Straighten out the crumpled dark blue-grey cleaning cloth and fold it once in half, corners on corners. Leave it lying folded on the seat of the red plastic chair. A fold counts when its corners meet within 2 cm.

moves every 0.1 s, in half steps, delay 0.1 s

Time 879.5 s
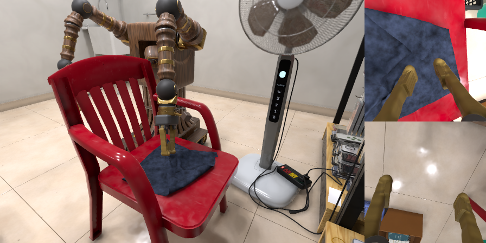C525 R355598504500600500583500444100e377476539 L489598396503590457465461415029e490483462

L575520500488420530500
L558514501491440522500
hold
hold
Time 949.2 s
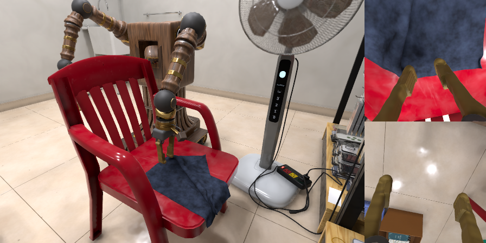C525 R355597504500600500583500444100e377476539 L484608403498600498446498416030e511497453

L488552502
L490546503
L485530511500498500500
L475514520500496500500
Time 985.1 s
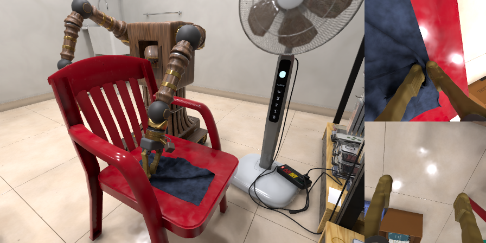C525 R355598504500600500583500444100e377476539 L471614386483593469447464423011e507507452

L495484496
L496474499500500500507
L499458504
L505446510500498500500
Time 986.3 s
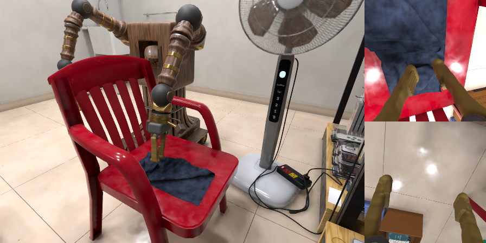C525 R355598504500600500583500444100e377476539 L479602396492597478472476407025e507491455

L549490567523454496500
L549490567525454497503
L549490567525454497500
L548490564523456496500
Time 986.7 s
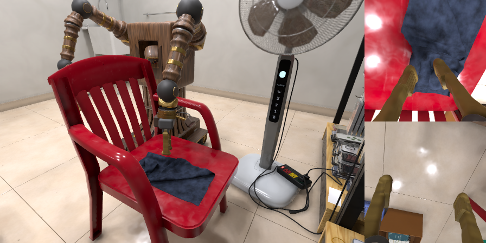C525 R355598504500600500583500444100e377476539 L486601406497599489496489401028e508485456

L533492547516468498500
L521494528510482497500
hold
L504498506
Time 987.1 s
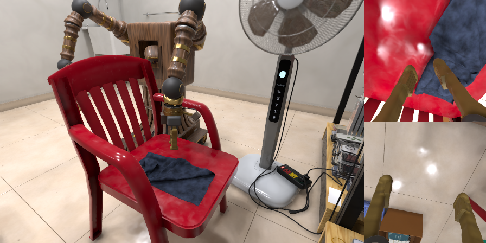C525 R355598504500600500583500444100e377476539 L491600413500600497512497401028e510482457

hold
hold
L491500494500466500500
L481502488500430500500
L472504483500402500500
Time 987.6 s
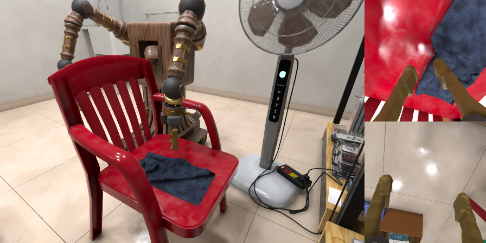C525 R355597504500600500583500444100e377476539 L491600413500600498516498401028e510482457

L468506479500390500500
L467506480500386500500
L466506478500386500500
L467506480498386499500
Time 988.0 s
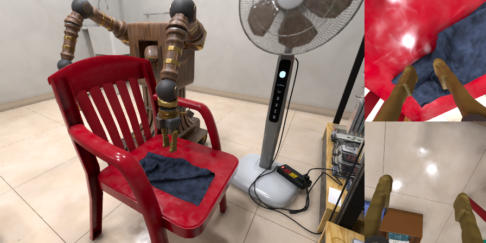C525 R355598504500600500583500444100e377476539 L487601410502600499566498425028e501486457

L467504480498390499500
L475504488498420499500
L488500493499454502500
L496498499
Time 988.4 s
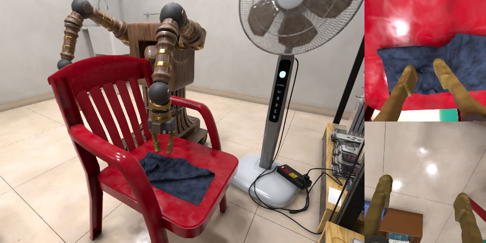C525 R355598504500600500583500444100e377476539 L482603406503600500596497473028e492490459

hold
L501498503500498500500
hold
hold
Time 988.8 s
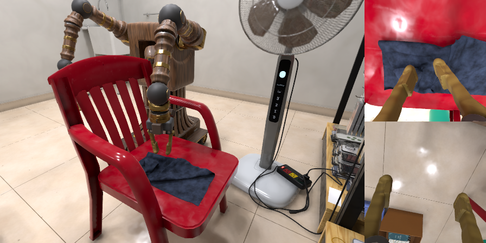C525 R355598504500600500583500444100e377476539 L481603406502600500598498482028e492491459

L497504497500474500500
L490508492500450500500
L484512487500430500500
L480514486498422499500
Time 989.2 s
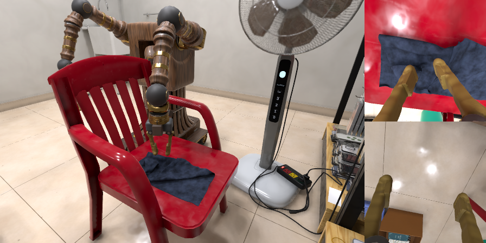C525 R355598504500600500583500444100e377476539 L480604405502600500600498497028e490492459

L482516486498418499500
L482518486498420499500
L487522490500440500500
L490528494500464500500
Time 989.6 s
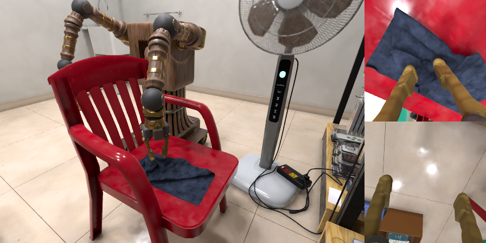C525 R355598504500600500583500444100e377476539 L477607402503600501592497539028e486498459

L495532496499482502500
L496534499499492502490
L499526502
L500516504500500500484
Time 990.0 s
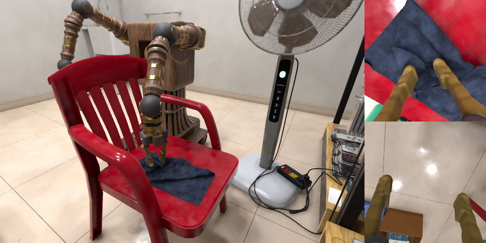C525 R355598504500600500583500444100e377476539 L476612401502600501587497549024e485505459

L500506506
L500500506500500500494
L500498506500500500494
L503498503500500500495
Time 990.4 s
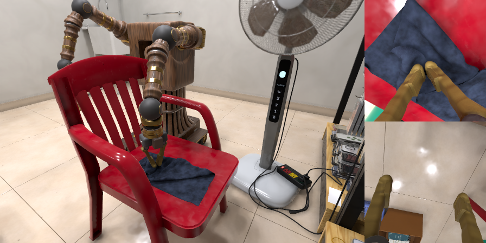C525 R355598504500600500583500444100e377476539 L475613401502600502587497549002e485507459

hold
L504494501497502501500
L499486502497508503500
L495474502496516505500
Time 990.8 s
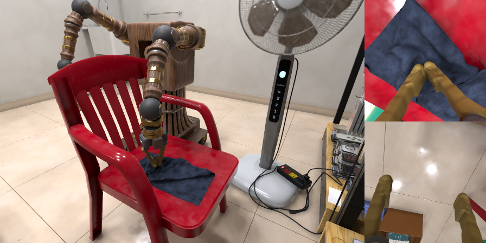C525 R355598504500600500583500444100e377476539 L475613401502600501587497549000e485507459

L491466501495522507500
L488464502495522507500
L492472503497518507500
L496482505499510504500
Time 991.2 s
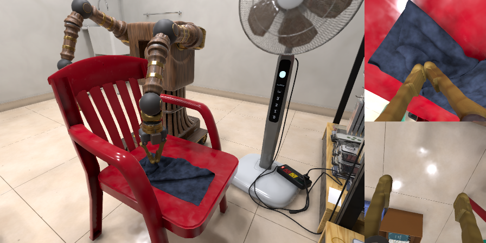C525 R355598504500600500583500444100e377476539 L474609401499600499592501539000e485502459

hold
L501496503
L501498503
hold
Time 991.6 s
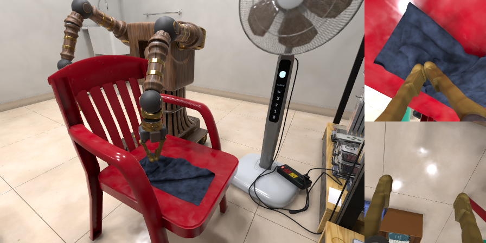C525 R355598504500600500583500444100e377476539 L473608401498600499593503537000e486500459

L502498505497498501510
L501492509489490506500
L500486515480478513515
L502482518473470519500
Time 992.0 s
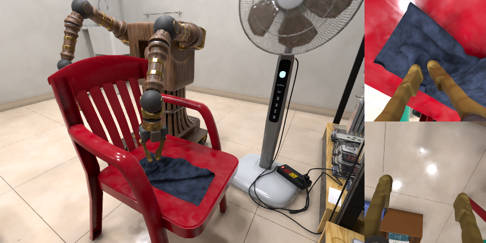C525 R355598504500600500583500444100e377476539 L473608401496600496592505539013e486499459

L503482519470466522503
L502486516471466525500
L500492517471468529500
L500496517474470533500
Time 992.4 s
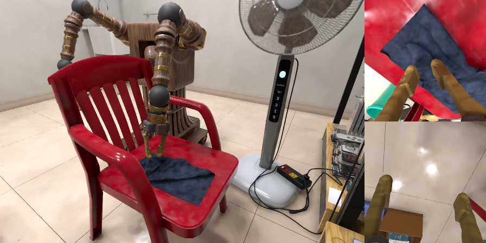C525 R355598504500600500583500444100e377476539 L473605404486597479582523552021e491489459

L500500517473472535504
L497502514473472537500
L497504512473474537500
L496502509475472537500
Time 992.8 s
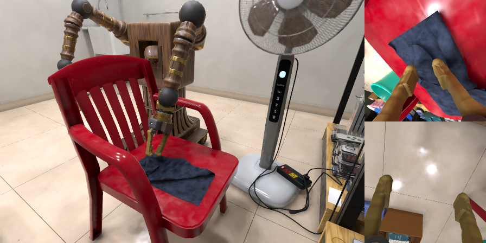C525 R355598504500600500583500444100e377476539 L472606406474589462567545559025e510488455

L497502507475472537505
L498500506473472537500
L500500504473474537500
L503496503479480526500
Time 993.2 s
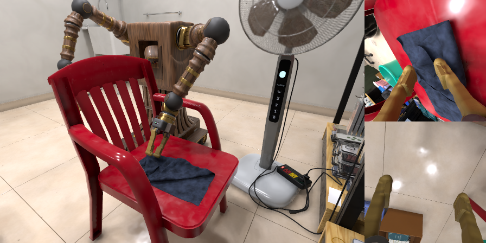C525 R355598504500600500583500444100e377476539 L471607407464576446548564560030e532501453

hold
L502494501494496509500
hold
hold
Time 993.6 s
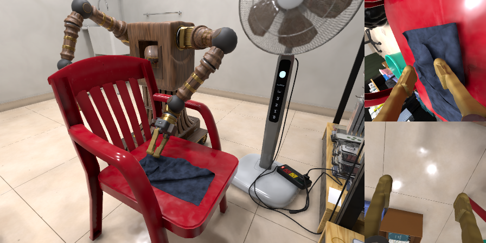C525 R355598504500600500583500444100e377476539 L472607408462569439537572558030e540510455

hold
L501506498513500490497
L501512496526500482496
L500514494537500476500
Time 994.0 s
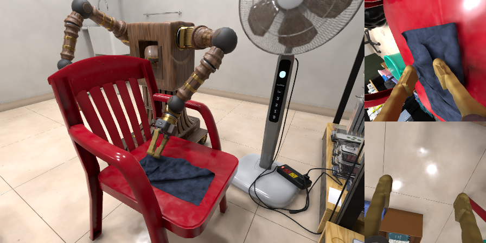C525 R355597504500600500583500444100e377476539 L472608407462571441538570560026e540510455

L502514494543500474500
L505514493543500472500
L504510489541498473500
L500506483530498479500
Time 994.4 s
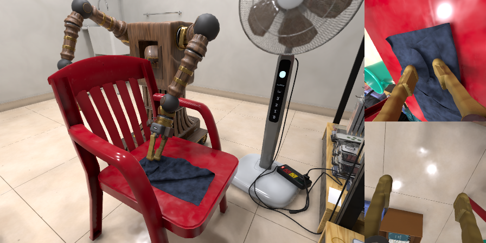C525 R355597504500600500583500444100e377476539 L472612407474588460548548574026e523498453

L495502481515498489497
L490502481507498494500
L491504484503498497490
L495504490501500498493
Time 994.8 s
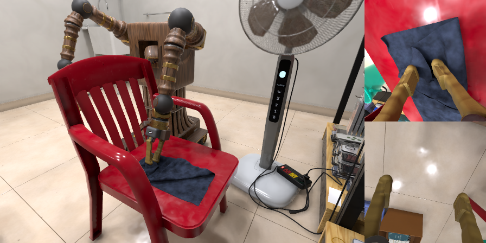C525 R355597504500600500583500444100e377476539 L471613404480593469550537578020e500494455

L501502498500500500497
L506502507
L508502507500500500492
L509502510498500499494
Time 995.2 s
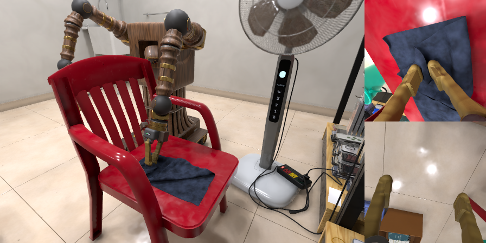C525 R355598504500600500583500444100e377476539 L470613403480593469550537578009e497495456

L509502510
L507502509500500500495
L508502507
hold
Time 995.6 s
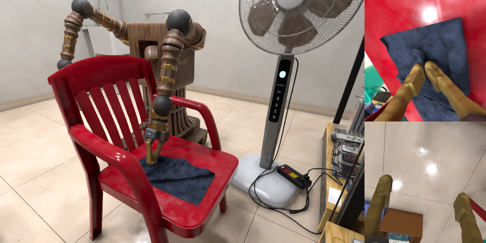C525 R355598504500600500583500444100e377476539 L470614404480593469550537578002e498495455

L505498504
L502488501
L498476499
L495466496
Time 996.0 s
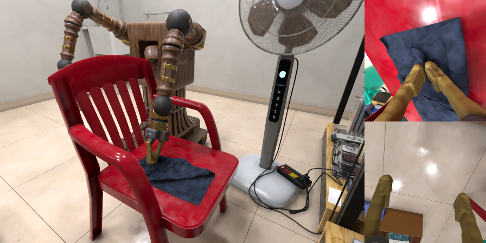C525 R355598504500600500583500444100e377476539 L471613403480593469550537578001e498495455

L494464498
L496472499
hold
hold
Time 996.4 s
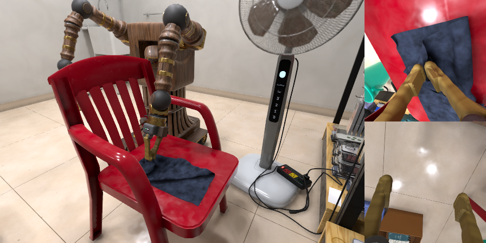C525 R355598504500600500583500444100e377476539 L469608403480593469550537578001e496491457

L504496501
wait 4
L505500504
hold
hold
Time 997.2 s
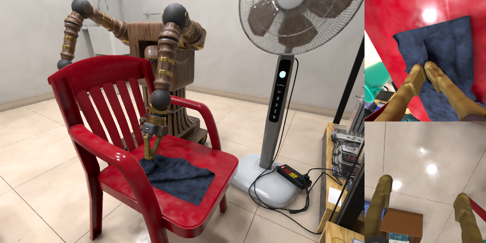C525 R355598504500600500583500444100e377476539 L469608402480593469550537578002e495490457

L506500502
hold
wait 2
L495492502496520494500
L486484503494542489500
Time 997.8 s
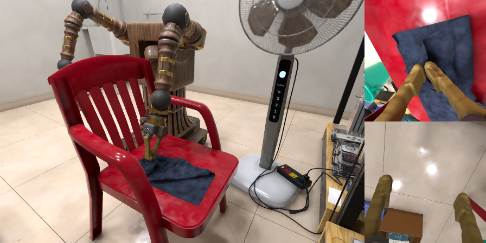C525 R355598504500600500583500444100e377476539 L469608402480593469551537578002e495490457

L478478500491558486500
L478478500491566484500
L477482499490568483500
L477486499490568483500
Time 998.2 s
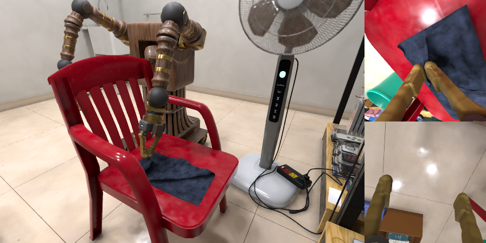C525 R355598504500600500583500444100e377476539 L466605402478593471574535558002e494489458

L474492501490568483500
L472498500490568481500
L471504497490570481500
L471510497490570483500
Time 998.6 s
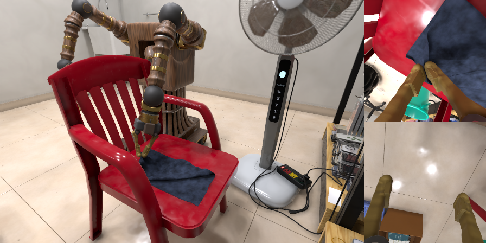C525 R355598504500600500583500444100e377476539 L461604402477594475593529524002e492489459

L472514495491570484500
L474518496491568484500
L474520496491560486500
L477526498493552486500
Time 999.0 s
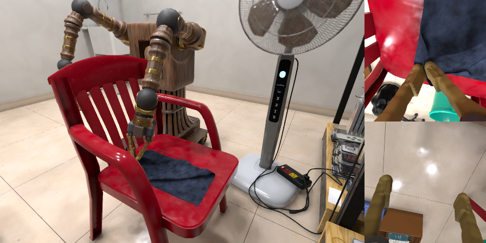C525 R355598504500600500583500444100e377476539 L457607401477595479597520486002e489494458

L480530496492546488500
L483532495494540489500
L488524497496528494500
L494512500497516497500
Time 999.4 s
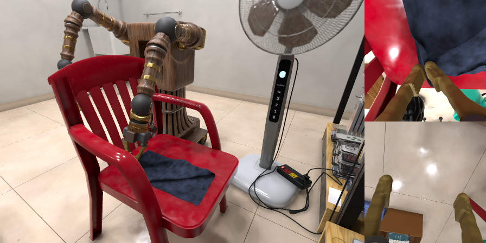C525 R355598504500600500583500444100e377476539 L453612400479596481592513462002e487500458

hold
hold
hold
hold
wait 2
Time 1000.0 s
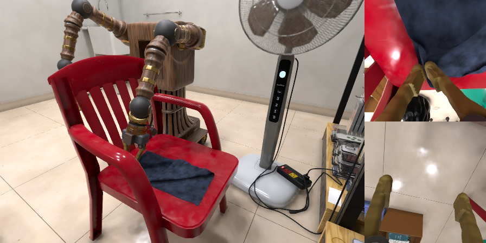C525 R355598504500600500583500444100e377476539 L452613399479596481590511457002e487503458

hold
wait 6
L506502502500500500510
L507504503500500500527
L509498506
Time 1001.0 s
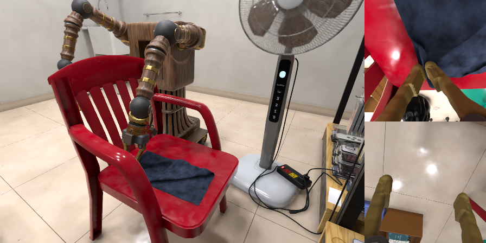C525 R355598504500600500583500444100e377476539 L452613399479596481590511457006e487503458

L511486511500500500522
L514468514
L519458518
L516464515
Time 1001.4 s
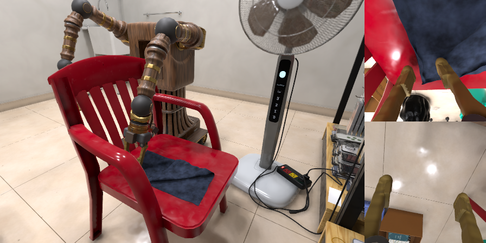C525 R355598504500600500583500444100e377476539 L454611400479596481590511457035e488501458

L511478511
hold
hold
hold
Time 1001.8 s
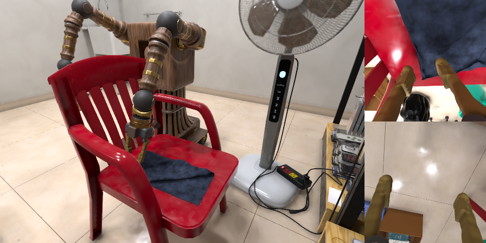C525 R355598504500600500583500444100e377476539 L455608402479596481590511457035e489496458

hold
L498504488496492499487
L494512476493486495474
L492520465490480492500
L491520462490480492484
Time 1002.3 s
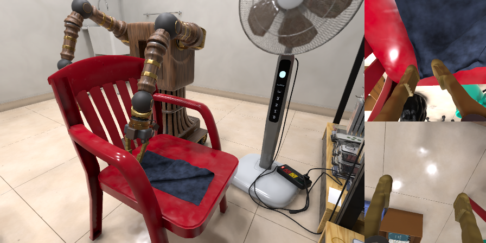C525 R355598504500600500583500444100e377476539 L455609399481596479592509461013e487497459

L492520467490482494500
L494520476493484495500
L496522488
L500520496496494499500
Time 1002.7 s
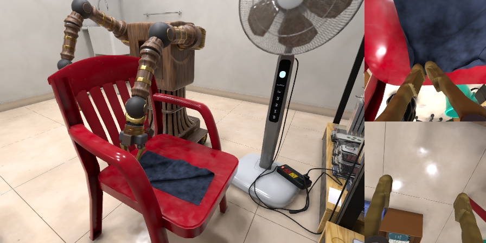C525 R355598504500600500583500444100e377476539 L453613394487595473595505470002e481504461

L502514501
L502506501498500499511
L499502504
L495498507500500500520
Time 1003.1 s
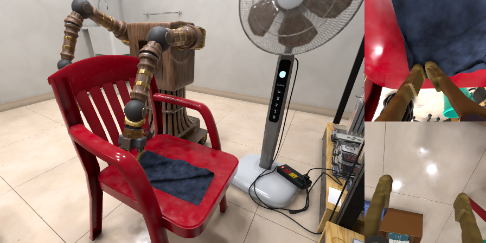C525 R355597504500600500583500444100e377476539 L453616393488595472596504471006e479508461

L491496507
L491498507500500500508
L490496509
L491498507500500500506
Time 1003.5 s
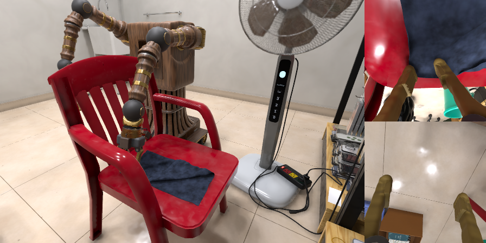C525 R355598504500600500583500444100e377476539 L451615394488595472596504471030e478508462

L491498507
L493498506499500502504
L495498507
L497496507
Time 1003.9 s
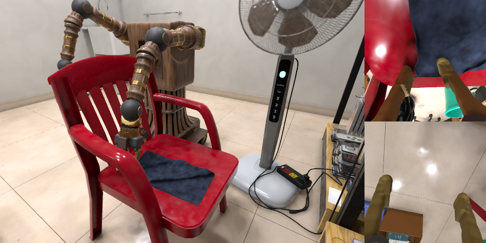C525 R355598504500600500583500444100e377476539 L449615394488595472596503471040e477509462

L499486508500500500500
L502474512
L513458522
L521452534
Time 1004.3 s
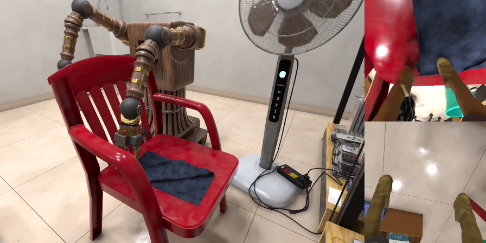C525 R355598504500600500583500444100e377476539 L449613395488595472596503471040e476507463

L520462531
L513476520
hold
hold
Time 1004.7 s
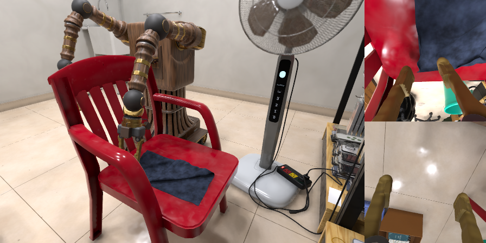C525 R355598504500600500583500444100e377476539 L451608399488595472596503471040e477498464

hold
hold
L531490510495518491500
L558480516491536484497
L581472523488552476500
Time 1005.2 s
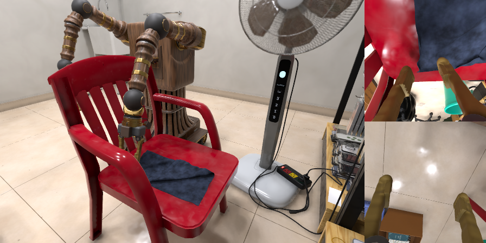C525 R355598504500600500583500444100e377476539 L452608400488595472595502469040e477497464

L587470526487558473497
L588472528488560471500
L587474526486562471500
L585478525486562471500
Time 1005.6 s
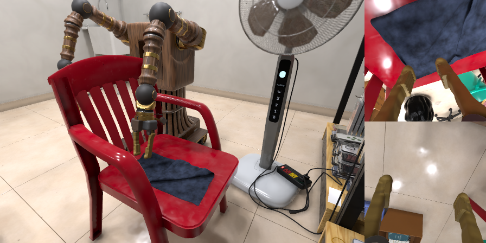C525 R355598504500600500583500444100e377476539 L465604403492594468582488444035e483488463

L581484523486562471497
L582492521486560471500
L583498520488560471500
L581504517488560471500
